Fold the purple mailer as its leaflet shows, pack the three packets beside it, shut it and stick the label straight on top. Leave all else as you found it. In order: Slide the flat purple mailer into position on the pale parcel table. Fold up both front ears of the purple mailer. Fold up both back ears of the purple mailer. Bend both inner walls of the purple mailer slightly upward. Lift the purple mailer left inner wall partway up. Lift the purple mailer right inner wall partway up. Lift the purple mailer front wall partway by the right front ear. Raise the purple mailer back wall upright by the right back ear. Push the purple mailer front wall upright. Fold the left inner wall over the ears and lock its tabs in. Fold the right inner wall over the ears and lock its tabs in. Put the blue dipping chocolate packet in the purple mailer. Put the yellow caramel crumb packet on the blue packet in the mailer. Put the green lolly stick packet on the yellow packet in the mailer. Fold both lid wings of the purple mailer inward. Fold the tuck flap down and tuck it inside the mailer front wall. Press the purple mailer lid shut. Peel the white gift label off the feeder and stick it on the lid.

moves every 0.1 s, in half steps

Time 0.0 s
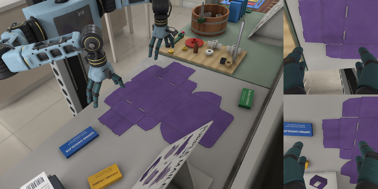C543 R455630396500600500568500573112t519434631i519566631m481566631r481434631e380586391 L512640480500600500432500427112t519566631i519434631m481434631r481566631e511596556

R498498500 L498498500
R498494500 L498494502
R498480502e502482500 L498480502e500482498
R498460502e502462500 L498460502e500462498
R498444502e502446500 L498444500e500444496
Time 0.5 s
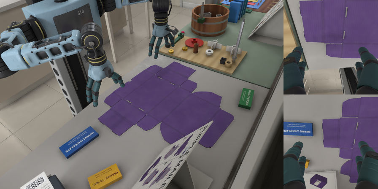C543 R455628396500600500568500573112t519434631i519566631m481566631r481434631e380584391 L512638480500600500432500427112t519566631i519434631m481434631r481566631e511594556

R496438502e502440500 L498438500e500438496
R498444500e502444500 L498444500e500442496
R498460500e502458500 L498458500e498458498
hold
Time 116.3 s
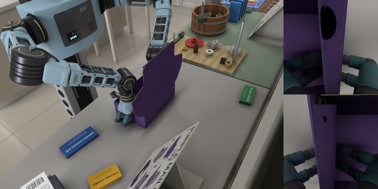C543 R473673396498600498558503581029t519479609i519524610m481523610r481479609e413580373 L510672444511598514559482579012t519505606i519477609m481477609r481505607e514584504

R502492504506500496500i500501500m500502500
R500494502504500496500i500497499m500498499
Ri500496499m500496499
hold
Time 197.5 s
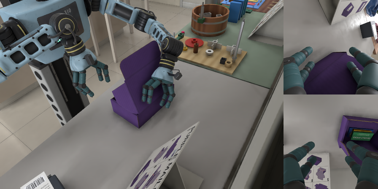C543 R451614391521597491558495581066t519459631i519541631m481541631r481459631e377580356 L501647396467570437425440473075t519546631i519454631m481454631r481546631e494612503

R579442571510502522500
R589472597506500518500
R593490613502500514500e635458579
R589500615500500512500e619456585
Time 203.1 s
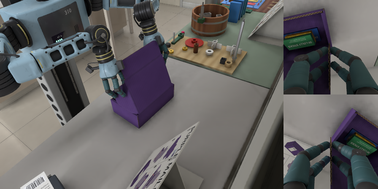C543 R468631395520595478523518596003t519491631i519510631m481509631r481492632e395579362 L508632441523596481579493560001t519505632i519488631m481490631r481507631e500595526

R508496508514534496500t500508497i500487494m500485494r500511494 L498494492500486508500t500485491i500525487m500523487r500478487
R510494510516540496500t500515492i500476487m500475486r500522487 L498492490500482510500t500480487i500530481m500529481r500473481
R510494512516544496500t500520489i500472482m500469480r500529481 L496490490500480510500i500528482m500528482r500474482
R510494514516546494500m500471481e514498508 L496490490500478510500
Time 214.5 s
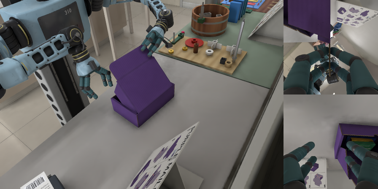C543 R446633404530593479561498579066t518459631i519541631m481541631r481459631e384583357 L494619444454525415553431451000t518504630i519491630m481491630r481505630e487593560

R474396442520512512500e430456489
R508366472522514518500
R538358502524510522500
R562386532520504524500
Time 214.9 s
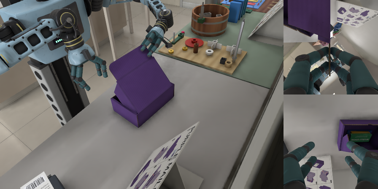C543 R446617399522597487566495575066t518459631i519541631m481541631r481459631e377576356 L493619444454525415553431451000t518504630i519491630m481491630r481505630e487594560

R576424553516502522500
R593462577510500520500
R603484595506502516500e639472577
R603498603502502512500
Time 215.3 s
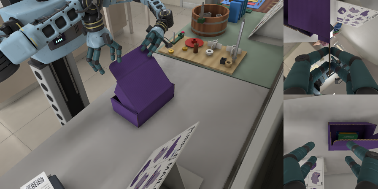C543 R461607411508600495567498574066t518459631i519541631m481541631r481459631e397570364 L493619444454525415553431451000t518504630i519491630m481491630r481505630e487594560

R595506599500502510500 Lr500480488
R579516589
R563524574
R540522550
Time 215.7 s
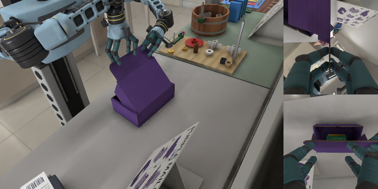C543 R474609425504600495568501573065t518459631i519540631m481541631r481459631e413569378 L494620444454525415553431451000t519504630i519491630m481491630r481504630e487593560

hold
hold
R500506502500500498500i500506500
Ri500508501 Li500522487r500482489
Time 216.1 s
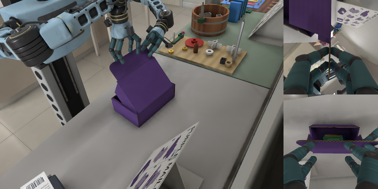C543 R476610427505600496568500574060t518459631i519535630m481541631r481459631e415569380 L494620444454525415553431451000t519504630i519491630m481491630r481504630e487593560

Ri500510501
R494512508498502498500i500510501 L492500500498500498500
R484524518494502496500i500511500 L488506506494500494500
R476536528492504494500i500511500 L482514510490500490500
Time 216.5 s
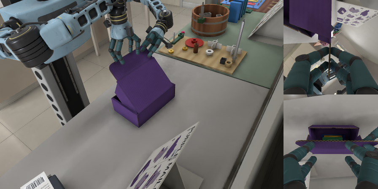C543 R475612428506600495568499573064t518459631i519538631m481541631r481459631e415569380 L493621445454524414551429452000t519505630i519491630m481490631r481503629e487593560

R468544534490504492500i500511500 L480518512488500488500
R466548534492504492500i500510500e504508502 L478520514486500486500m500525486r500484491
R468550532492502494500t501501500e504504504 L480520514486500486500
R470550528494500496500e506510504 L480520512486498486500i500522488r500487493
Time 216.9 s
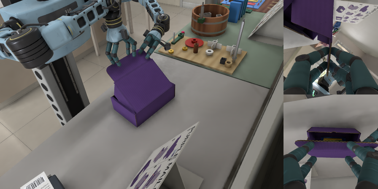C543 R471617432510599492569499572067t518458631i519541630m481541631r481459631e415570379 L491625447455522413546422457000t518505630i519491630m481488631r481501629e485594563

R474550524492500496500i500508501e508510506 L482522510486498486500
R476548522492500496500 L482522510486498486500
R476548520492500496500 L482522510486498486500
R480540516t500501500i500506501 L484516506488498490500m500528485r500489494
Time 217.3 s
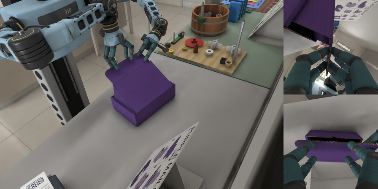C543 R467623436514598489569499572069t519459631i519543631m481541631r481459631e415571380 L488630450457518411538415464000t518505630i519492630m481487631r481500628e483594565

R486530512494500498500 L490508502492498494500
R492520506t500501500i500504501
hold
Ri500503501
Rt500501500i500502501
Lt500488494i500516491m500522489r500493496
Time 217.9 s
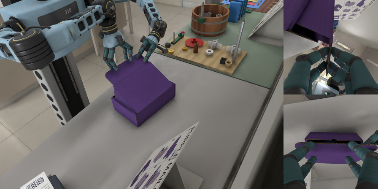C543 R467625437515598488569498572069t519459631i519544631m481541631r481459631e416572380 L488631450458517411536413467000t518505630i519492630m481487631r481500629e483594565

Ri500501501 L496492498t500496498i500506497m500508497r500497498
Ri500500501 Lt500501500i500499500m500499500r500501500
Lt500503500i500497500m500498500r500504500
Lt500505500i500496500m500498500r500506501
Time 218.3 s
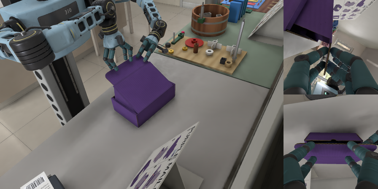C543 R467626437515598488569499573066t519460631i519542632m481541631r481459631e416572380 L488631450458517411536413467003t518506630i519487631m481481632r481501628e483594565

Rt500499500i500501500 Lt500514501i500489500m500492499r500517502
Li500489499m500493498r500516502
Li500491498m500495498r500513501
Lt501504500i500497499r500507501
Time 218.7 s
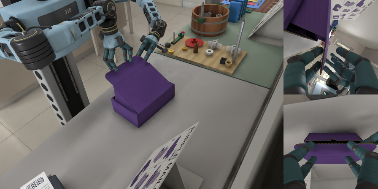C543 R466626437514598487569500573067t519459631i519542632m481541631r481459631e416572380 L488630450458516411537413467027t518519631i519476631m481472631r481517631e483594565

Li500502500
Ri500500499 Li500504501m500502501
Ri500499500 Lm500504501r500502500
Ri500499500 L500498504m500506500r500501500
L504496516m500506500
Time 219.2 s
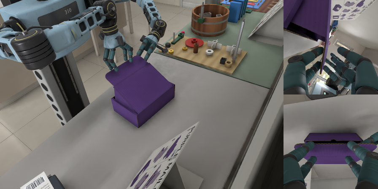C543 R467626437514598487569500572068t519459631i519542631m481541631r481459631e416572380 L488630450458516411537413467027t519521631i519478631m481473631r481521631e483594565

Ri500499500 L512492530m500506500
Ri500498500 L520488548m500506499
L524486560m500507499
L520488550m500508498
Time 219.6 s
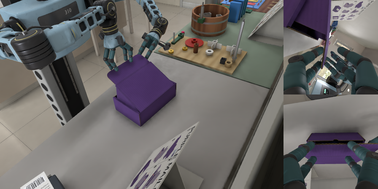C543 R467626437514598487569500572069t519459631i519544631m481541631r481459631e417572381 L490629456459516410537413467027t519521631i519478632m481473632r481521631e480591568

Ri500496500 Lm500509498
Ri500494500
Ri500492500 Li500502499m500510497
Ri500490501 Lm500511497
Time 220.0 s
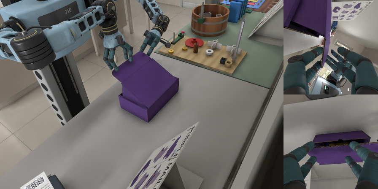C543 R467626437515598487569499572072t519459631i519547630m481541631r481459631e416572380 L492629460459516410537413467028t519521631i519477632m481473632r481521631e479589570

Ri500489501 Li500503499m500512497
Ri500488501 L520500512510492504500t500512500i500489499m500499497r500513500
Ri500487501 L560506530524476508500t500524500i500474499m500484498r500524500
Ri500488501 L596510533542466510500t500522500i500474499m500480498r500523500
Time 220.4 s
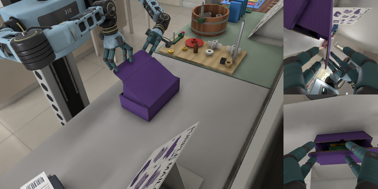C543 R467626437514598487569500572062t519459631i519537631m481541631r481459631e416572380 L497629462464522409541416464059t519538632i519463631m481467631r481535632e478588571

Ri500499500 L612514519552464506500i500485500m500483500
Ri500505500 L614512487560474496500i500495500
L618508451564490481500
Ri500504500 L619506425568502471500
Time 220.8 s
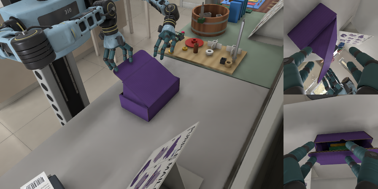C543 R466626437514598486569500572065t519459631i519539631m481541631r481459631e416572380 L515632461474550417544430444076t519546631i519453631m481454631r481545631e481590568

L619506411566512465500
L607510397554520460500e593524331
L587514381532534454500
Rr500499499 L555516364514548450500
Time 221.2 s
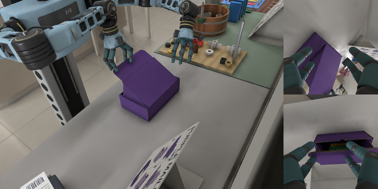C543 R467627437514598486569500572066t519459631i519540631m481541631r481459631e417572381 L533635445478574436521440423076t519546631i519453631m481454631r481546631e496596544

L521518354502556450500
L483520356492564450500
Rr500499500 L447520368480572448500
L417518379470582448500
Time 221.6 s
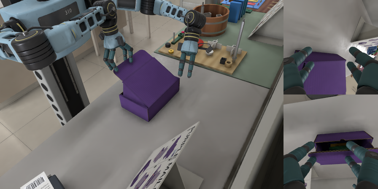C543 R467626437514598486569500572066t519459631i519540631m481541631r481459630e417572381 L531638423476577441478436426076t519546631i519453631m481454631r481546631e500598521

L393516385462588448500
L387514393460590450500
L391514407460588450500
Rr500500501 L405518427466572460500
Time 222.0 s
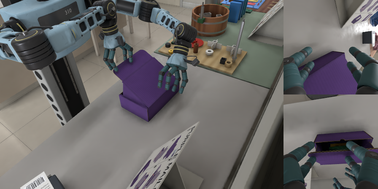C543 R466626437514598486569500572066t519459631i519540631m481541631r481458631e417572381 L516640408468572439436436457076t519546631i519453631m481454631r481546631e498602510

L422522451478546474500
L436526471
L448528484496506498500
L460524490
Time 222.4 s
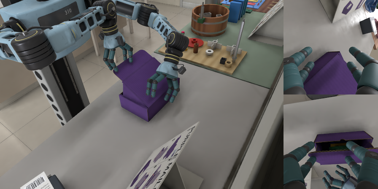C543 R466626437514598486569500572066t519459631i519540631m481541631r481458631e417572381 L505645402464570439423440477076t519546631i519453631m481454631r481546631e497606507

hold
L488506498
Rr500501500
hold
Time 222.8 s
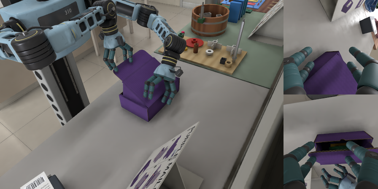C543 R466626437514598486569500572066t519459631i519540631m481541631r481459631e417572381 L503646401464570438423440477076t519546631i519453631m481454631r481546631e496607507

hold
R508484492504496502500 L504498508500502498500
R518466484506492504500 L510496516500504498500
R528452476506488506500 L514494524498504498500
R534446474506488508500 L516496526498504498500
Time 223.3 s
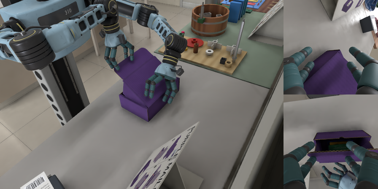C543 R469623435513599489567500575066t519459631i519540631m481541631r481459631e416572380 L504646403463570439423440478076t519546631i519453631m481454631r481546631e497607508

R540444472506490508500r500501499 L514498526500500500500
R544446472508494508500 L512502526502498502500
R542454480506498508500
R540466492506500506500r500499500
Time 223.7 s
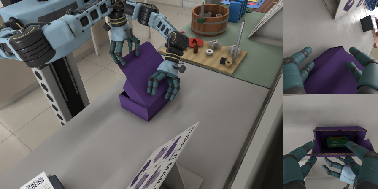C543 R476614431508599493563500577066t519459631i519540631m481541631r481460631e417570382 L507646407463570439423440478076t519546631i519453631m481454631r481546631e497607511

R540476512504500504500
R540484524 L498498502
R528490524502500502500
hold
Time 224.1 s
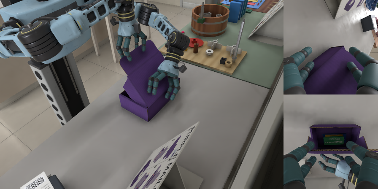C543 R482611432506600495563500577066t519459631i519540631m481541631r481459631e421569388 L507646407463570439423440478076t519546631i519453631m481454631r481546631e497607512

hold
hold
hold
hold
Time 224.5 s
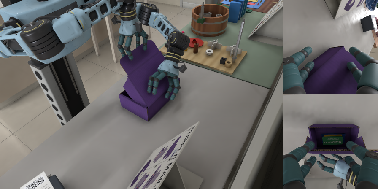C543 R483611434505600496563500577066t519459631i519540631m481541631r481459631e421569389 L507646407463570439423440478076t519546631i519453631m481454631r481546631e497607512

R498500500
R490506506498500496500 L496500500
R480518516494502492500e494498492 L496500502502498502500
R462538528490502488500e494500490 L494500502504496504500
R448558540490502488500 L492500504504494506500
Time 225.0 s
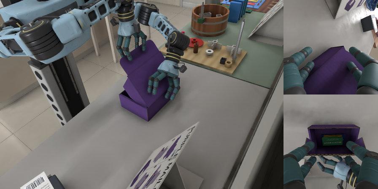C543 R482613435507600494564500577066t519459631i519540631m481541631r481459631e421569388 L507646407463570439424440477076t519546631i519453631m481454631r481546631e497607512

R438578548490500488500
R436592551492500490500 L496500502502496504500
R442602544494500492500
R450610538496500494500 L498500500
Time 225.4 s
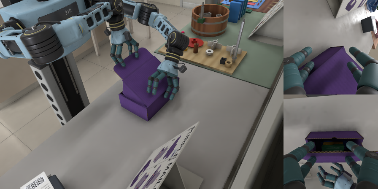C543 R473625442514598488564500577066t519459631i519540631m481541631r481459631e421572387 L506646408463570439426438474076t519546631i519453631m481454631r481546631e497607512

R460614530496500494500e512540508
R468616524494498492500
R478612514492498490500
R488608506490498488500
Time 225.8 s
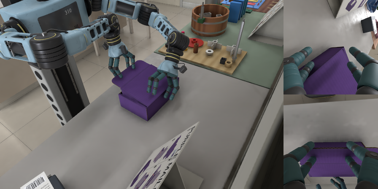C543 R467643447518597485564500577066t519459631i519540631m481541631r481459631e423579389 L506647408462570439426438474076t519546631i519453631m481454631r481546631e497607512

R498592498490500486500m500500501
R504570494488500484500
R504546492486500482500
R504526494484500480500m500500501
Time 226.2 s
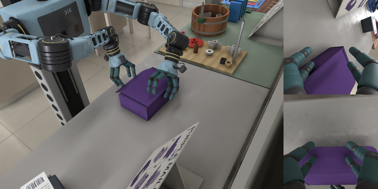C543 R467656447526594479564500577066t519459631i519540631m481541631r481458631e425583391 L506646408463570439426438474076t519546631i519453631m481454631r481546631e497607512

R500502498482500478500r500501501
R494480502480500476500
R492466504480500476500
R496458500480502478500e510470528 Lm500501501
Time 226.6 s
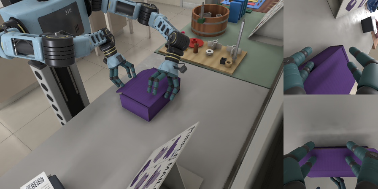C543 R467657447537588470564499577066t519459631i519540631m481542632r481459631e427582395 L506647408462570439426438474076t519546631i519453631m481453631r481546631e497607512

R500456498484502482500m500499500e506468520
R506456494488502486500
R508456490492500492500 Lm500501500
R512456486m500500499 Lm500501500
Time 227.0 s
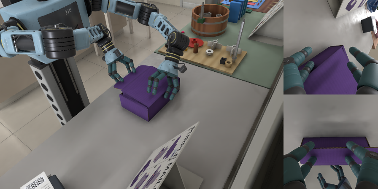C543 R468650447545581463564500577066t519459631i519540631m481541632r481459632e427577398 L506647408462570439426438474076t519546631i519453631m481454631r481546631e497607512

R516450484
R518444482500500500500i500501500 Lm500502500
R522438480
R524440478500502498500t500501500r500500499
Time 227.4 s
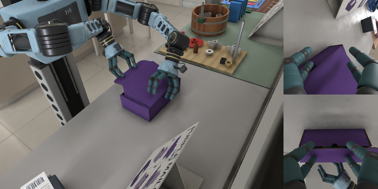C543 R470641444546580462563500577066t519459631i519541631m481541631r481459632e426573395 L506646408463570439426438474076t519546631i519453631m481452631r481546631e497607512

R526448476498502496500 Lm500504500
R526458476494502492500
R526470476490502488500 Lm500505500
R526480476486502482500t499500500 Lm500506501
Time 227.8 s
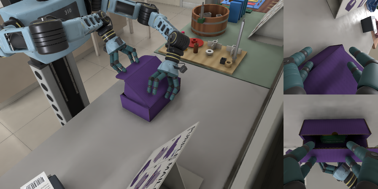C543 R474633442548578461563500577066t519459631i519541631m481541631r481459631e424569394 L506646408462570439426438475076t519546631i519453631m481452631r481546631e497607512

R526492476484502480500m500500501
R524504478484502480500i500501499 Lm500507501
R522516478486502484500
R520524480r500499501e504500508
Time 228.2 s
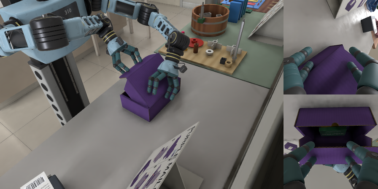C543 R477632439555570455563499577066t519459631i519541631m481541631r481459630e425568395 L506646408462570439425438475076t519546631i519453631m481452631r481546631e497607512

R516530482498502500500i500501500m500499501e502506500 Lm500508500
R512532488506500508500
R504528494508500512500
Ri500499500
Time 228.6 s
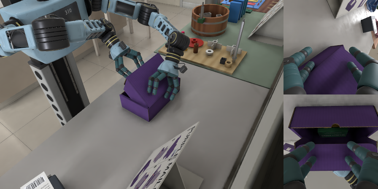C543 R480637437556570455563500577067t518459631i519542631m481541631r481458631e425569395 L506647408462570439426438475076t519546631i519453631m481455631r481546631e497607512

Rt501500500m500500501
R500506496
hold
hold
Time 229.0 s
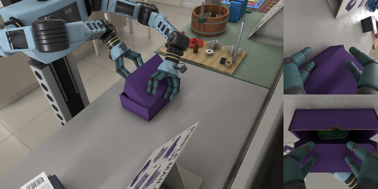C543 R480638437554571456563500578066t519459631i519541631m481541632r481458631e425570395 L506647408462570439426438474076t519546631i519453631m481455631r481546631e497607512

hold
Lm500505501
R498504496502502502500r500501500 L494500502500500498500m500504501
R496516500506502510500 L494504504496506494500
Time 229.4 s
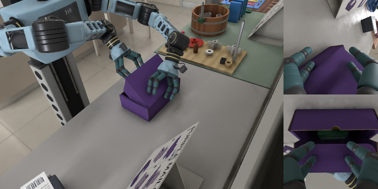C543 R480638437554572456563500577066t519459631i519541631m481541632r481459631e425570395 L506647408463570439425438475076t519546631i519453631m481454631r481546631e497607512

R492526502512500516500m500501500 L492508506492512488500
R490536504516500520500 L492512506492516486500m500504500
R490538504516500520500m500500499 L490514506492514486500
R490542504516500520500 L492516504494512490500m500502500
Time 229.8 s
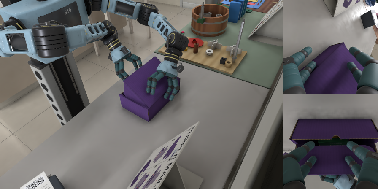C543 R478643438548579461563500578066t519459631i519541631m481541631r481459631e425573393 L506648409463570439420443483076t519546631i519453631m481458631r481546631e497608513

R490542506514500518500 L492516504494510492500m500500499
R488542506514500516500 L492514504496508494500m500499500
R488538506510500512500 L492512504496506494500m500498500
R492526504508500508500 L494508504498504496500m500497500
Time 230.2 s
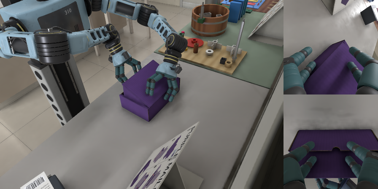C543 R476650440540586467563500577066t519459631i519541631m481541631r481459631e425577392 L505650409463570439416446489076t519546631i519453631m481457631r481547631e497609514

Lm500497500
R498506500 Lm500497500r500499500
Lm500497500
Lm500497500
Rm500500501 Lm500497500
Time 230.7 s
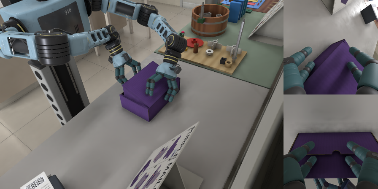C543 R476651440539586468563500578066t519459631i519541631m481541631r481459631e425578391 L505650409463570439416447490076t519546631i519453631m481454631r481546631e497609514

R492500504 L498502500
R482498512 L498504500
R480492514502500504500m500499500 L498506502498502498500r500499500
R484484510504500506500r500499500 L498508502498504496500
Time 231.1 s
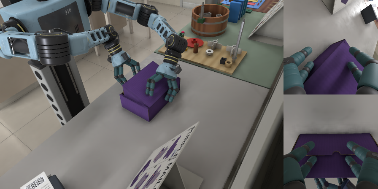C543 R474651441539587469563500578066t519459631i519541631m481541631r481459631e425578392 L505650409463570439416447490076t519546631i519453631m481453631r481547631e497609514

R498470500506500510500 L496512502496506494500m500501500
R510458488510500512500 L496514502496506494500r500497500
R524460478512500514500 L496514500496506494500
R536470468512500514500 L498514500m500501500r500496500
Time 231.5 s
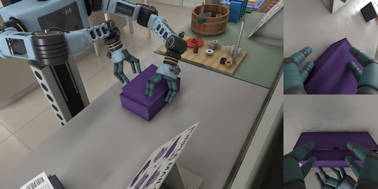C543 R475646441533590473563500578066t519459631i519541631m481541631r481459631e423577389 L505652409463570438414449493076t519546631i519453631m481453631r481548631e496610514

R550484458512500514500e488500480 L496516500498506494500r500495500
R564492445510500514500e492504486 L494522502r500495501
R564502443508500510500m500501500 Lm500503501r500494501
R556512448506502506500 L486526506m500507502
